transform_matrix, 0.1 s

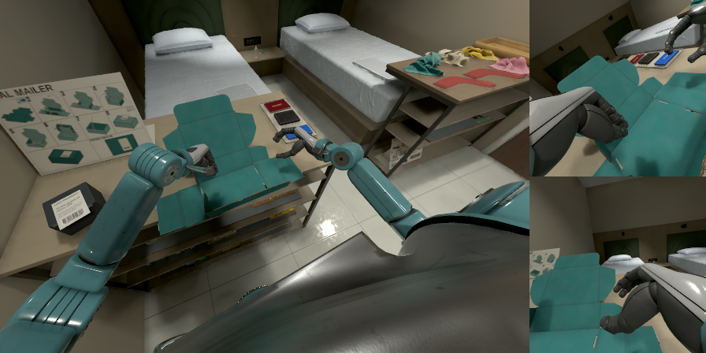R 505 -276 138, 44 68 -58, 90 -35 27, 50, tips 15 14 124, 21 79 125, 4 79 125. L 516 -46 127, 1 -23 -97, -92 38 -10, 0, tips 14 -40 124, 21 -48 125, 4 -49 125. Base. Head -27 53. Camera 131 -33 562, 53 -27 -80, -45 -89 0
right matrix: 0.024 0.897 0.441 0.505 0.640 -0.352 0.683 -0.276 0.768 0.266 -0.582 0.138; gripper: 0.050; thumb: 0.015 0.014 0.124; index: 0.021 0.079 0.125; middle: 0.004 0.079 0.125
left matrix: -0.394 -0.919 0.014 0.516 -0.895 0.380 -0.232 -0.046 0.208 -0.104 -0.973 0.127; gripper: 0.000; thumb: 0.014 -0.040 0.124; index: 0.021 -0.048 0.125; middle: 0.004 -0.049 0.125
base: 0.000 0.000 0.000
head: -0.470 0.930

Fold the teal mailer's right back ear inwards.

right matrix: 0.024 0.897 0.440 0.505 0.640 -0.352 0.683 -0.276 0.768 0.266 -0.583 0.138; thumb: 0.016 0.014 0.124
left matrix: -0.394 -0.919 0.013 0.516 -0.895 0.380 -0.232 -0.048 0.208 -0.103 -0.973 0.124; thumb: 0.015 -0.043 0.123; index: 0.022 -0.050 0.125
